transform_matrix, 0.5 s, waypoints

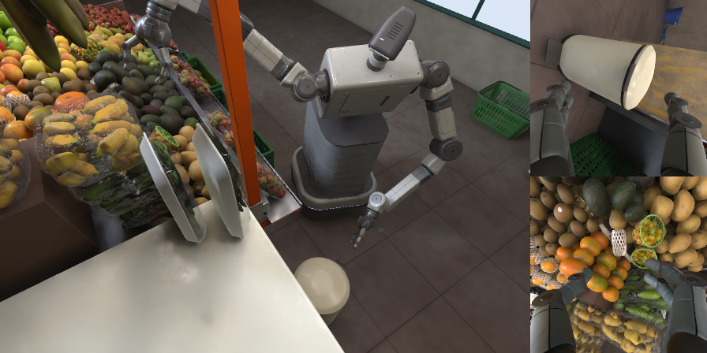R 334 -779 1223, 36 -47 -80, 27 88 -40, 74, tips 0 -46 146, 12 45 146, -12 45 146. L 573 -70 389, 62 -60 -51, 46 -26 85, 126, tips 0 75 145, 12 -74 147, -12 -74 147. Camera 1115 -508 1674, -62 4 -79, 12 99 -4
right matrix: -0.893 0.269 0.360 0.334 0.073 0.878 -0.474 -0.779 -0.444 -0.397 -0.804 1.223; gripper: 0.074; thumb: 0.000 -0.046 0.146; index: 0.012 0.045 0.146; middle: -0.012 0.045 0.146
left matrix: 0.639 0.456 0.619 0.573 0.761 -0.255 -0.597 -0.070 -0.114 0.852 -0.510 0.389; gripper: 0.126; thumb: 0.000 0.075 0.145; index: 0.012 -0.074 0.147; middle: -0.012 -0.074 0.147

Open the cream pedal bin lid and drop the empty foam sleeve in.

right matrix: -0.889 0.271 0.369 0.326 0.072 0.879 -0.471 -0.779 -0.452 -0.392 -0.801 1.193; thumb: 0.000 -0.046 0.145
left matrix: 0.634 0.448 0.630 0.576 0.766 -0.254 -0.591 -0.070 -0.105 0.857 -0.505 0.360
